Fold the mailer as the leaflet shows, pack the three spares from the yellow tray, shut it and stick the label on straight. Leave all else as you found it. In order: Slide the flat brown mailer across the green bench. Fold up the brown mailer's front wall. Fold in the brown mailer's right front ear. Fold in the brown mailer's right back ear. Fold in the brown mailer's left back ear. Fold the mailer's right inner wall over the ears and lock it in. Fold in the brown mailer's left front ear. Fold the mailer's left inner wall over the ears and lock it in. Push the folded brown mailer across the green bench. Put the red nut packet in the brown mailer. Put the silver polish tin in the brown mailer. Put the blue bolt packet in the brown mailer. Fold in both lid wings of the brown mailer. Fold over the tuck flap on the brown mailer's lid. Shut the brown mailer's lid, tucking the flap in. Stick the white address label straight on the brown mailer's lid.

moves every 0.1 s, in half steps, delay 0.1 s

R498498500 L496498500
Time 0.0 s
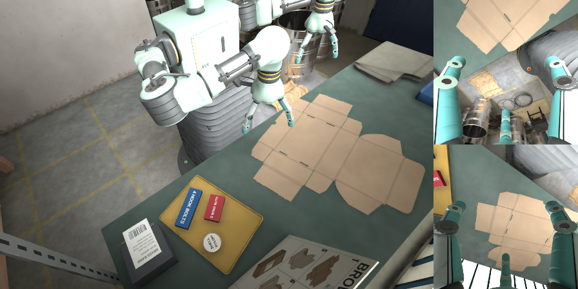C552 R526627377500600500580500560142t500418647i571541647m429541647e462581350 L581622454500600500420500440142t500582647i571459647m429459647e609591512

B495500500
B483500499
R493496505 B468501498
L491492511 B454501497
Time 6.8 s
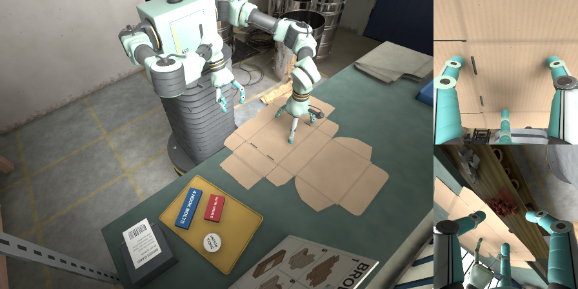C552 R499659429524590464548521585079t500452647i541524646m459524646e457591388 L559674408500600499466499406142t500582646i572458646m430458646e571618478

R498522504494492495500 L409516521498514498500i496503502
R498522504492492495500 L407516522498514498500
R496520504492492497500 L409516523498514498500e487530493
R498514502494494497500 L430516519498512498500m496503500
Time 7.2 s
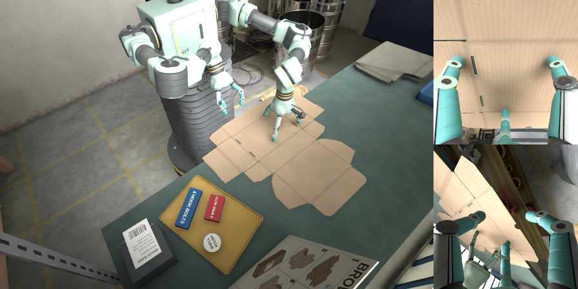C552 R499663429528588462545523586079t500452647i541524646m459524646e458593389 L545674411500600499458500409142t500582646i572458646m430458647e570619476

Li495504502
R498502500 Lm496504500
L489516505
Lm495504499
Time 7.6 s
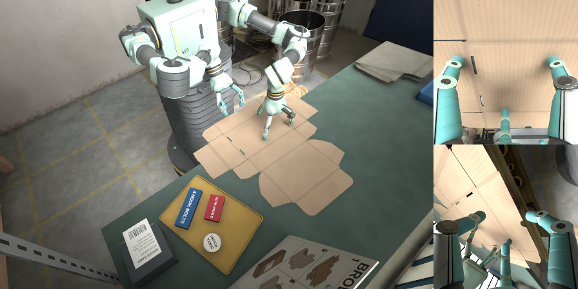C552 R499664429529587461544524587079t500452647i541524646m459524646e459593389 L541674412500600500456500410142t500582646i572458646m430458647e569620476

hold
L492508503
L496490496t500499501i495504503
L510478479i495504503m495504499
L538476448498498500500
L560484424i499501500m501499500
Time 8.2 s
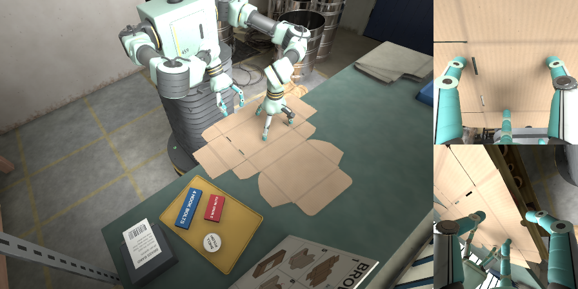C552 R499664429529587461544524587079t500452647i541524646m459524646e459593389 L541673410501600499455500410142t500582647i568461648m426462646e568618474

L567496415500496500500t500500499i503498498m503497500
L558508426i504497498
L537518454500498500500m502498500
L524524486
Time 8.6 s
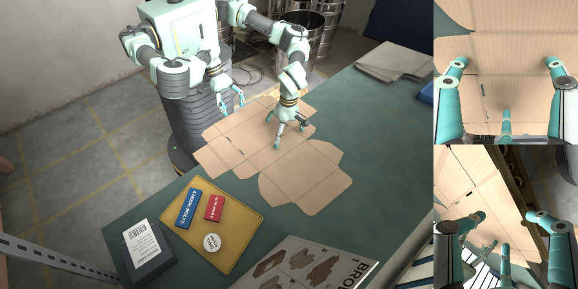C552 R499664429529587461544524587079t500452647i541524646m459524646e459593389 L551673397500600500457500410142t500581647i570460647m428460646e562615466

L522520518498494498500
L528516535496492498500
L527516533m501499501
L516516522t500500501
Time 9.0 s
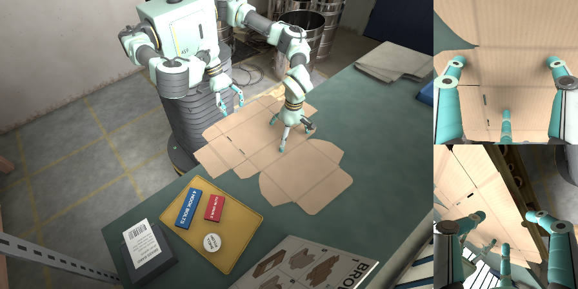C552 R498664429529587461544524587079t500452647i541524646m459524646e459593389 L555674398501600499459500409142t500582646i571460647m426460645e564616469

L507516513498498500500m504498502
Li500497499m505498502
Lm506498501
R500500502 Lt500499500i500496499
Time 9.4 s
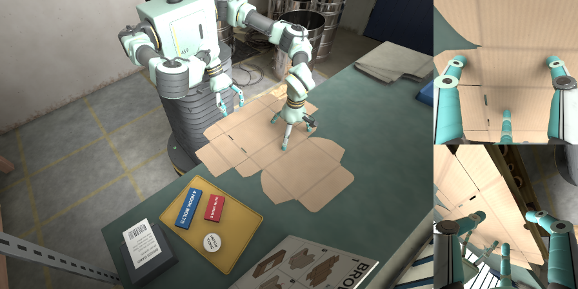C552 R498664429529587461544524587079t500452647i541524646m459524646e459593389 L556674399501600499460499408142t500583647i571461647m426460646e565616469

R505532490 L503518508m507497501
R510570477500504500500 L503520508m508497502
R520568462 Li499496500m508497503
R527532453 Lt500498501m509497503
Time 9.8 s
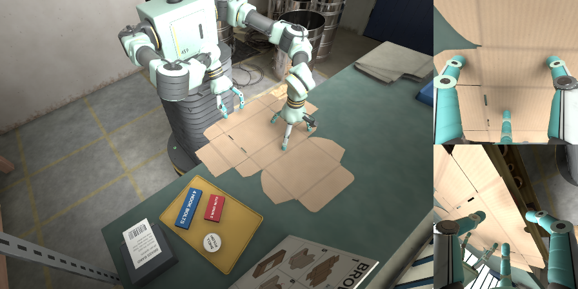C552 R499670427529587461545524586079t500452647i541524646m459524646e457600388 L556674399500600499461499408142t500583646i572460646m426460645e565616469

R526480459 L505520509498500498500m509497503
R521442472 Lm510497503
R521424476e477442492
R525420470i496498500 Lm511498503
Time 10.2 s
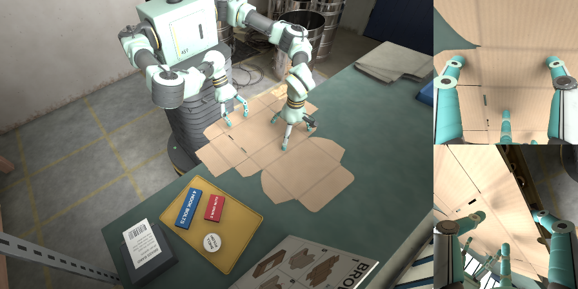C552 R503668421528588461545524586083t500452647i546527647m459524646e453596386 L556674399500600499461499408142t500582647i572459646m426459646e565616469

R535428455i493496500 Lt500499500i498498500
R542440444i491495500 Li498498501m511498503
R549458435i489494500 Li497498501m512498503
R554476429i487493500 L501520508
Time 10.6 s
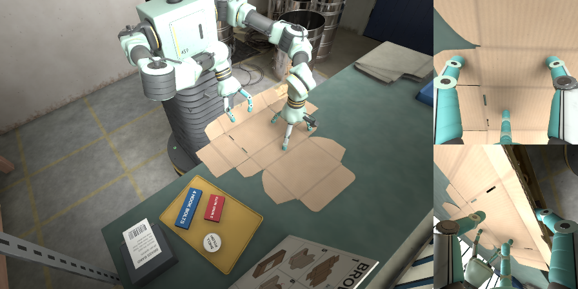C552 R508658414528588461545524586085t500452647i549528646m459524646e448589384 L556674399500600499462499408142t500582647i573457646m427459646e565616469

R554500427i485493500 Li496500501m512498503
R552518429i485493500 Lm512498504
R540522446i487494499 Li495501502
hold
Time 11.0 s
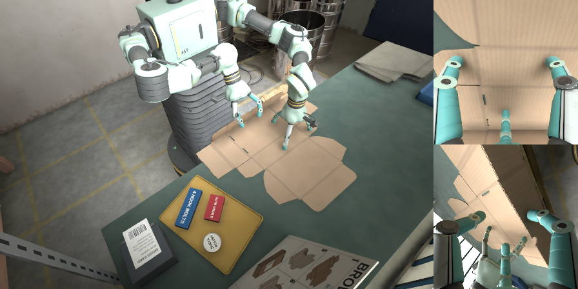C552 R516658403528588462545523586081t500452647i543525647m459524646e446592383 L556674399500600500462499408142t500582647i573457646m428458646e565616469

R512506485i489495499
Li494502502m513499503
hold
Ri492496500 Li494502502
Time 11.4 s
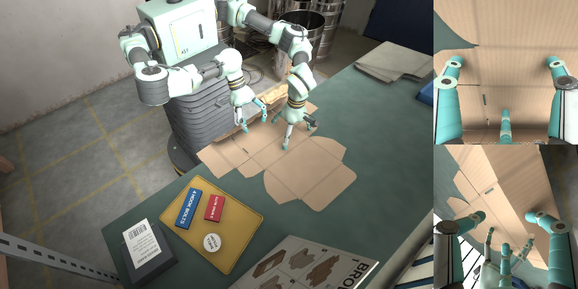C552 R518659400528588462545523586079t500452647i540524646m459524646e446593382 L556674399500600500462500408142t500582647i573458646m428459647e565616469

R497494508 Li493502503
R481474532496498500500i493496500 Lt500500501
R460458556500496496500 Li493503503m513499504
R435454566511496491500i497497500
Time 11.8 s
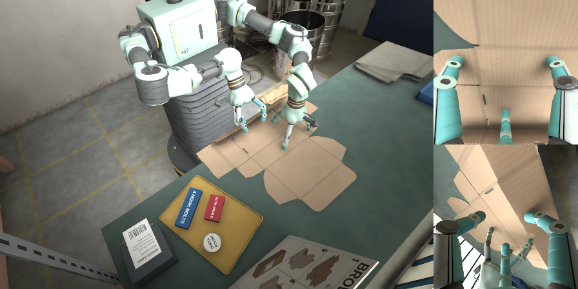C552 R516657402528588461545524586076t500452647i537522647m459524646e446590383 L556674399500600500462500408142t500582647i572458646m428458646e565616469

R417462558524500486500i499499500e426498474 Li492503503
R411474539532502481500i501500500 Li492503503m514499504
R411484523538504480500i503501500 Lt500499499
R414492513543504478500i505503500 Li492504503
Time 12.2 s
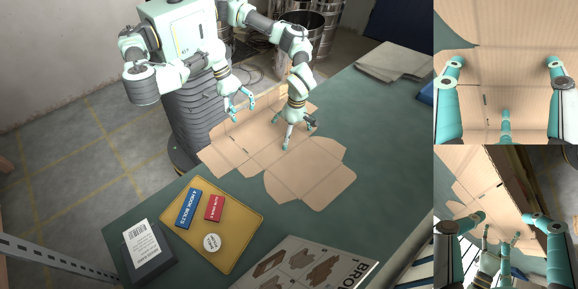C552 R504651411536589472546509588075t500452647i536521647m459524646e431592378 L556674399500600499462499408142t500582647i572458646m428459646e565616469

R417494509545504477500i505503500
R419494508545504477500i504502500 Lm515500504
R419492508543504476500
R421494506543504476500 Li491505504
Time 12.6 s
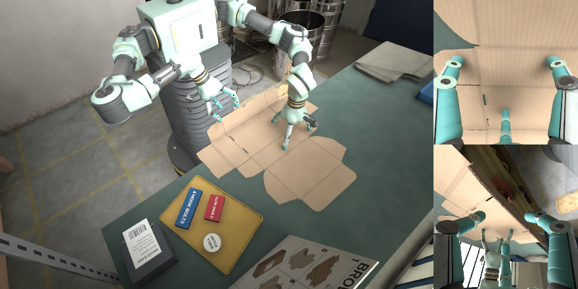C552 R490650413547588494547481586079t500452647i540523647m459524646e404604375 L556674399500600500462500408142t500582646i572458646m428459646e565616469

R429500503543504476500
R444512496543504478500 Lt500499501
R465524490543504478500 Lm515500504
R486536480543504476500e403540542 Li490505504
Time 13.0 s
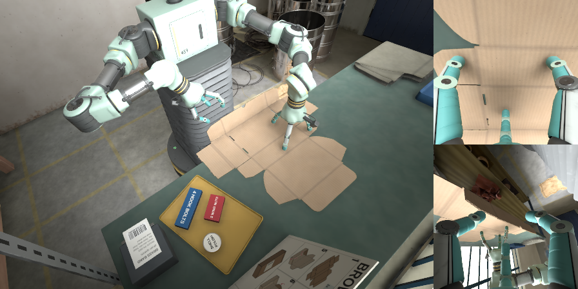C552 R479651414558580513545455577079t500452647i541523647m459524646e379613381 L556674399500600500462500408142t500582646i572458646m429459646e565616469

R501546472545504477500 Lt500499501
R508554467545506477500
R514552461543506478500
R523538454538506484500 Li490505504
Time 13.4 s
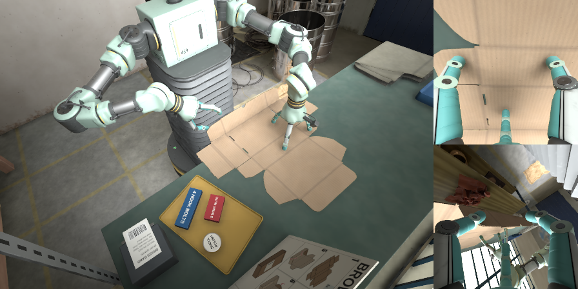C552 R479658410568566531539432562079t500452647i541523647m459524646e369620386 L556674399500600500462500408142t500582647i572459646m429459646e565616469

R536516447533506491500
R554492447526504499500 Lm516500504
R569476453523502506500
R582470466521500512500 Lm516501504
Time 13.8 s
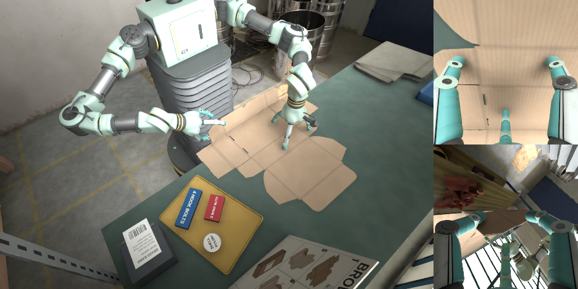C552 R485661402572557540537420547079t500452647i541523647m459524646e375624384 L556674399500600500462500408142t500582647i571459647m429459646e565616469

R590472483521500514500 Li490505504
R592480508519500514500
R587488531515500514500
R573500556509500509500
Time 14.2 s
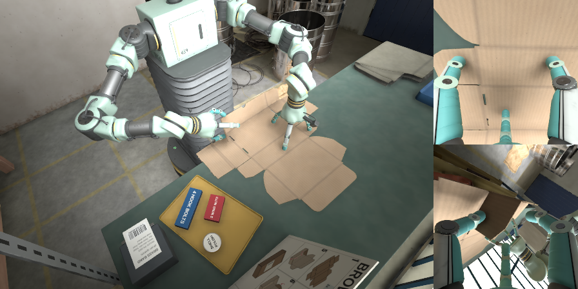C552 R499657399568557547543418537080t500452647i541523647m459524646e392625379 L556674399500600500462500408142t500582647i571459647m428459646e565616469

R555508568506500505500
R533514570 Li490506503
R516514560
Lt500498500
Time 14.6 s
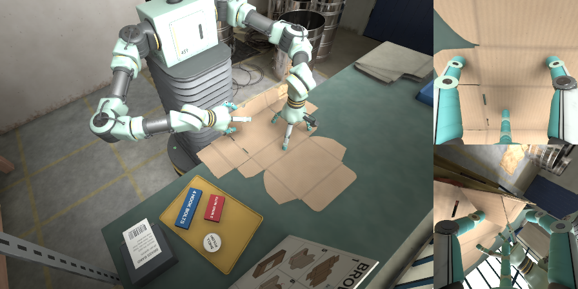C552 R507658409566557549546418534080t500451647i541523647m459524646e399627379 L556674399500600500462500408142t500582647i571459647m428459646e565616469

hold
R501500508
L501520506i490505504m517502505
Rt500501499
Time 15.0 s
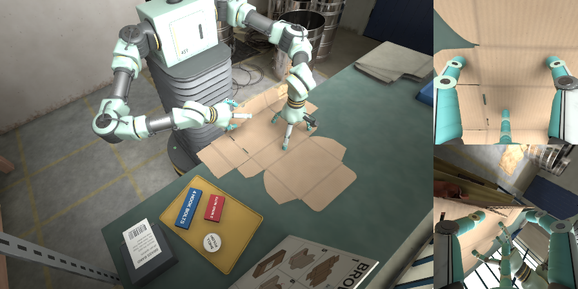C552 R508659412566557549546418534080t500452647i541523647m459524646e399627379 L556674399500600500462500407142t500582646i571459646m429459646e565616469

hold
hold
R504500502 Li491505504
R506500503
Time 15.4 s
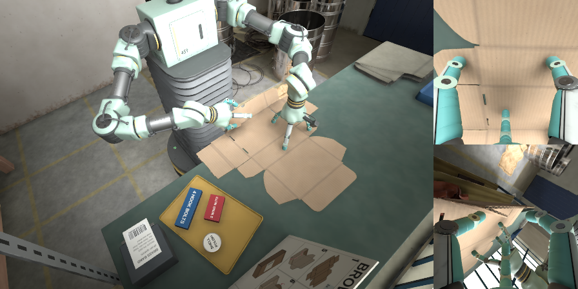C552 R508659413566557549546418534079t500452646i541523647m459524646e399627379 L556674399500600500462500408142t500582646i571459647m429459646e565616469

Rt500500501
hold
hold
R488488465 L501506506t500499501
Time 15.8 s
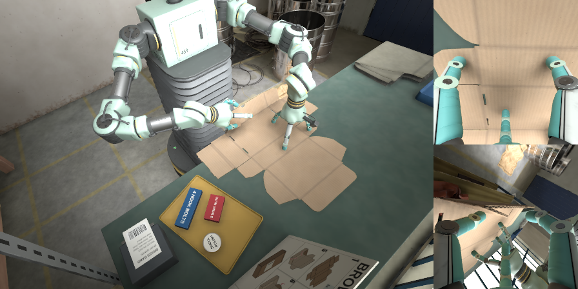C552 R508659413566557549546418534079t500453647i541523647m459524646e400627379 L556674399500600500462500408142t500582646i570459647m429459646e565616469

R474478427498500502500t500504500i496498500m504498500 L499492512
R465476396493500509500i495497500m505497500 L479484532e520506524
R465480392486500519500t500514498i483490497m517490497 L456482556498502500500i494503502e528512537
R475486391481500526500t500524494i471484491m529484491 L438488576i499500500m508501502e532518544
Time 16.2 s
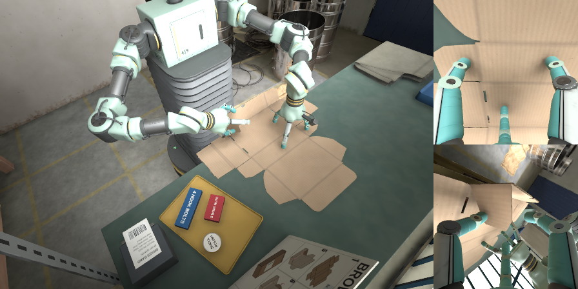C552 R504657398563561547549421537067t500458646i535520646m464521646e396623378 L554672403501600500461500408133t500581647i563463650m443460651e567616472

R488492388479500528500t500499500i502501500m498501500 L431494583500502502500t500501500i506496498m495500499e528520541
R502496382484500522500 L447502563i508496497m487499497e517522530
R513500373488500515500 L470506537m486499496
R522502370 L488510515i504498498m490498496
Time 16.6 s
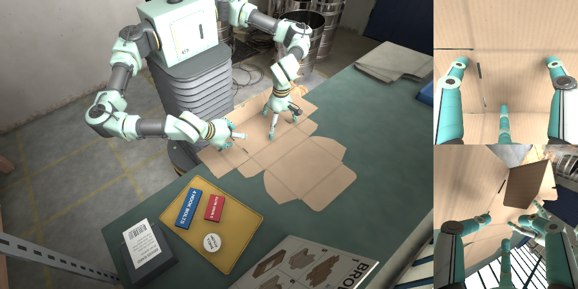C552 R503657379554573541559432544065t500459646i534520646m465520646e403614376 L545672413500600499460499408142t500582647i569460648m434460649e571619478

R526504372 L495510506500500500500
R527514394 L498504504491500493500
R524526422 L497496508482500484500m498500500
R521540452 L495490512472500477500e518492524
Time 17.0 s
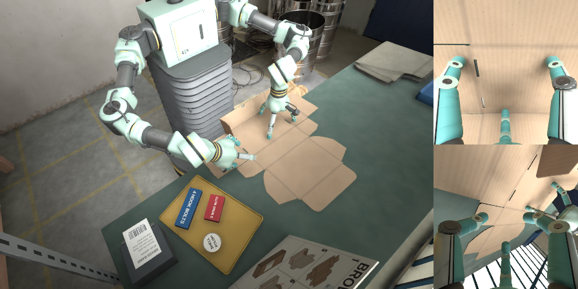C552 R507659360553574541559433544070t500457646i537521646m463521646e417613375 L544673413503600496460497408142t500582647i571459647m429458646e572620480

R519546472 L493488513468500477500e521482526
R514536485 L493492509474500481500
Lt500499500
L498500504
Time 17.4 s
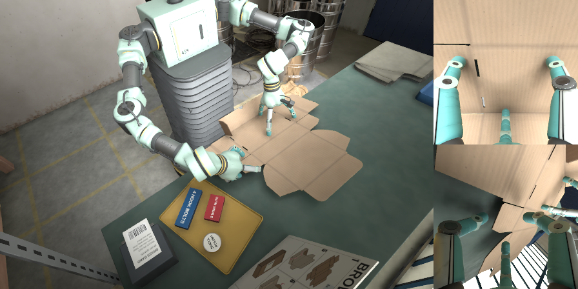C552 R510666356553574541559433545070t500457646i537521646m463521646e423615377 L544671414514597482460489409142t500582647i571459647m429459647e575617483

hold
Lm499500499
hold
Lm498500499
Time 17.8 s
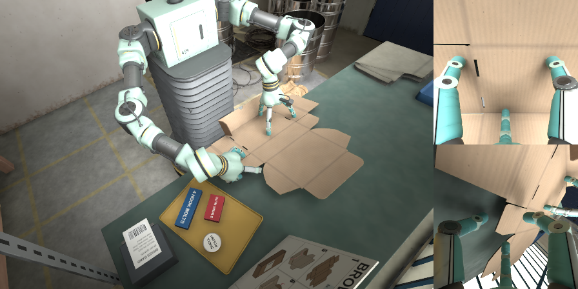C552 R510666356553574540559433545070t500457646i537521646m463521646e423616377 L543671414514597481459488409142t500582647i571459647m430459647e575617483

hold
R498496504
Lm498501500
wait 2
R514496516 L500502502
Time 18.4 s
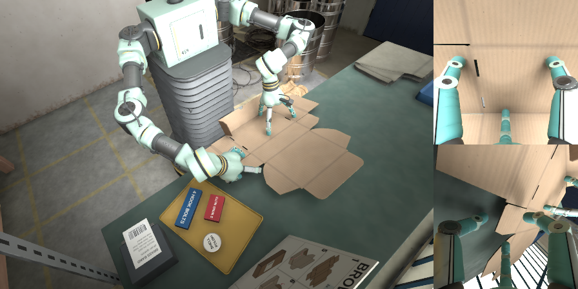C552 R510666356553574540560433545070t500457646i537521646m463521646e423615377 L543671414514597481459488409142t500582647i571459647m429459647e575617483

R531498527 L500502502500500500500e500492498
R539498534500502498500 L502506498507500507500e497488492
R535496530502502496500 L504510496517500512500
R524490521505502494500 L507516495526500519500
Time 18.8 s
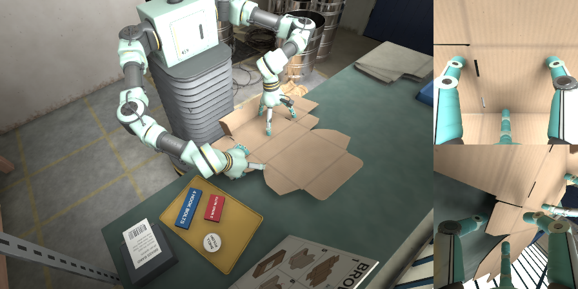C552 R515666360554574540559433544070t500457646i537521646m463521646e425616377 L544672414511598485460491409142t500582647i571459647m429459647e575615482

R518482516505500492500 L505520492530500521500
R524462521 L505524494528500521500t500500499
R535446530502500496500 L502526498520500516500i500501500
R550444539 L500522500511500509500
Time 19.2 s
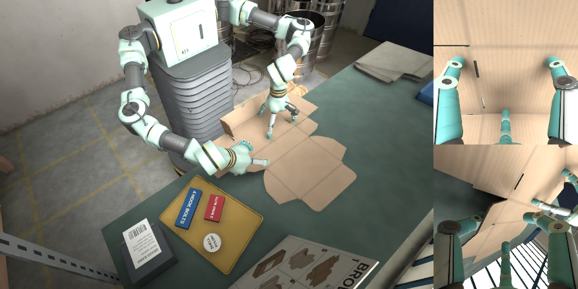C552 R519661363557571542557430542071t500456647i537521646m463521646e426615377 L544674413500600501460500408142t500582646i572458646m428458646e572614478

R561456549t500502500 L500520504
R569480554 Lt500500501i498502501m500501500
R571502554 Li498503501m501501500
R563524547t500503500 Lt500499501
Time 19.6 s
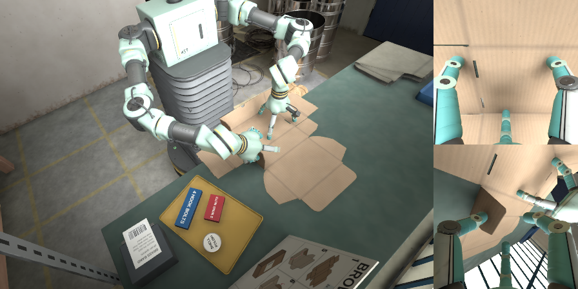C552 R529656371557571542557429542071t500456647i537521646m463521646e433614378 L544674413499600500460500408142t500582646i572458646m427459646e572615478

R552540540 Li497503502
R539546528 Lm502500501
R526544521
R515530512 Lt500499501i497504502
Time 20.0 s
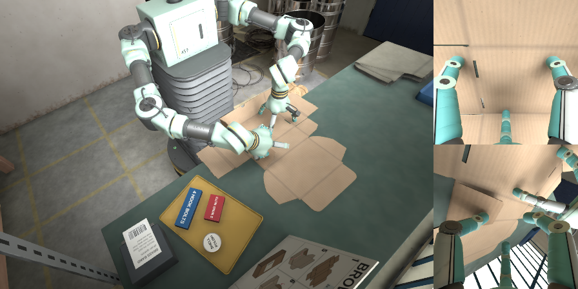C552 R536663376557571542557430542069t500459647i537521646m463521646e439618381 L544674413499600500460500408142t500582646i572458646m428459646e572615478

R507516507 Li496504502
Rt500498500 Li496504503m503501501
hold
Rt500496501 Li496505503
Rt500495501 Li495505502m503501501
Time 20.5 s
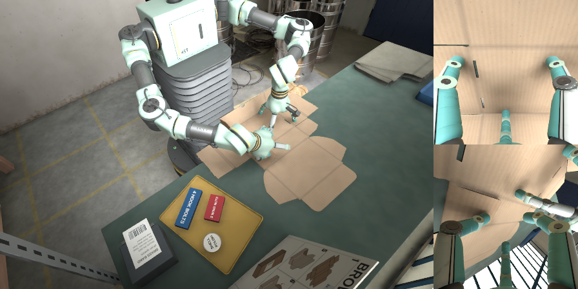C552 R537665376557571542557430542067t500461646i537521646m463521646e440619381 L544674413499600500460500408142t500582647i572458646m428459646e572615478

R489486493t500486501i507504501m494504501 L502510502t500492500i490506501m509505501
R466454476t500475500i514508500m486508500 L502494502t500488500i488507501m512507501
R444428462498496502500t500464498i520512500m480512500 L514472505503498506500i488507501
R432418461491490507500t500458494i523514500m477513500 L533450514499492514500t500488501i487508501m511506500
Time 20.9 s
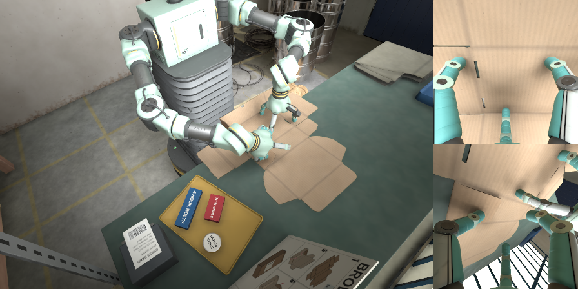C552 R534660373556571542557430542100t500439647i548528647m451528647e437615380 L545673413499600501460501408130t500573646i565462646m438464647e572614478

R438424477482484514500t500468495i521512500m479512500 L558436520494484521500t500492500i489507500m510505499
R452430497474480519500t500490500i515509499m485509499 L585434529489478529500t500494500i490506500m510505500
R470442515469476523500t500504503 L596444528486476533500t500495500i489506500m510506500
R482456522469476525500t500508504m497502500 L594456524484474535500t500495500i489506500m511507500
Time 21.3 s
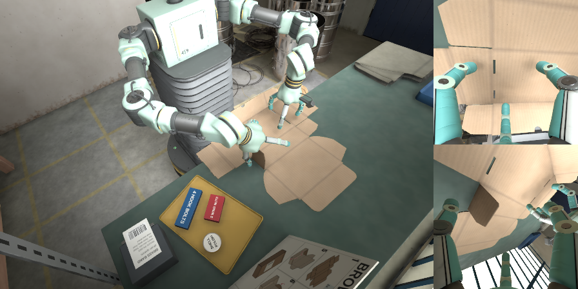C552 R525649370546581538558441556142t500413644i570540646m430541646e433603378 L556663416485599496471491405106t500565647i552470646m449470647e579611488

R490474533469476525500t500505502 L577468514487476531500t500493500i489506500m510506500
R497492548469476525500 L559478508487480527500t500492500i489506500m510506500
R504506561469474525500 L546486503490482523500t500491500i495503500m505502500
R507518571467474527500 L538488500490482521500t500491500i496503500m504502500
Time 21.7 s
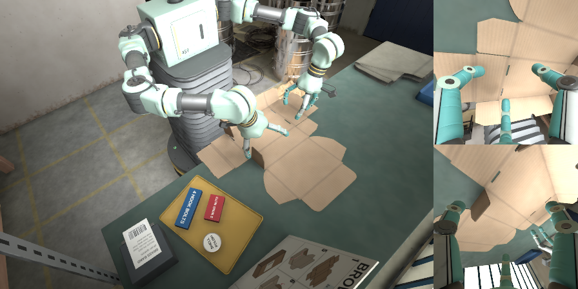C552 R524647377529592528556461573142t500418646i570541646m429541647e438594379 L567659418469594486485480403083t500556647i540477646m460477647e582613496

R510524575467474527500 L536492500490482523500t500491500i497502500m503501500
R512528580467474527500 L534494498490482523500t500491500
R512534580467474527500 L535494496489482525500t500495500i491505499m509506499
R512544580467474525500 L535496494489480525500t500484497i477513494m523514494
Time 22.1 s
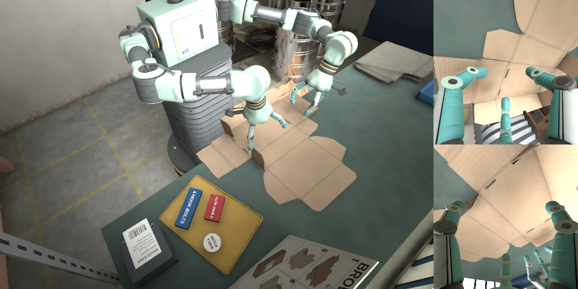C552 R525652389511599513548484586142t500418646i570541646m429541647e448589384 L573658417459588477498474404070t500545647i537479646m464479646e583615499

R507560567472478521500 L533498493487478527500t500496500i496502500m503502500
R499580552482484514500 L531498491487476529500t500500501i507496501m493496501
R492592533491492507500 L525502489487478527500t500506501
R490590519 L522506486490482521500
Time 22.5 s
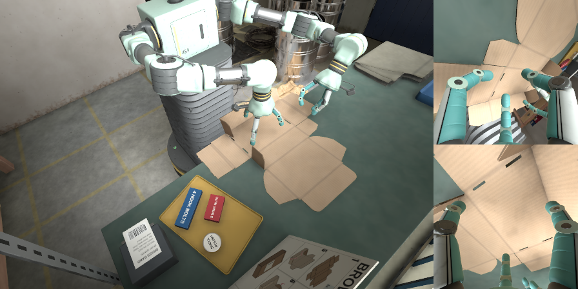C552 R526664398500600500540499592142t500418646i570541646m429541647e457591388 L579658415449579465515468406064t500542647i534480646m466480646e583619501

R491570511494500497500 L516516484492488515500
R491542509485500490500 L512522483
R491514509476500483500 L510530483
R491494511468500477500 L508532483
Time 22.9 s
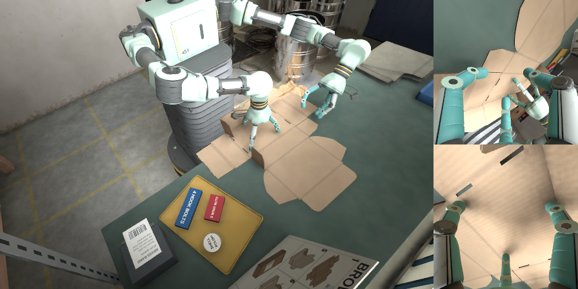C552 R525673399504600494540504592142t500418646i571541646m429541647e456596387 L581662412446574460522466408070t500543646i537478646m463479646e581622499

R491490509470500477500 L505528486
R493494507480500484500i500500501
hold
hold
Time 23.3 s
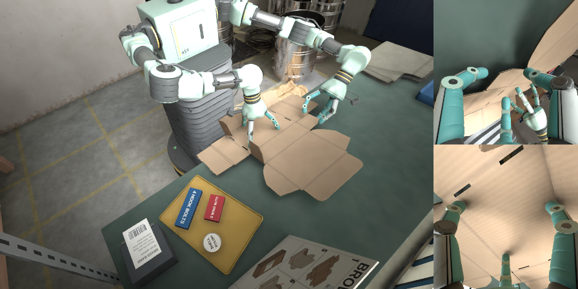C552 R525671400514597481541512591142t500418646i571541647m429541647e453594386 L582665410446574460522466408070t500543646i537478646m463479646e580623496

hold
Rm501500500
Rt500500501 L494496499
L479498488
R498504498500500500500 L464498476
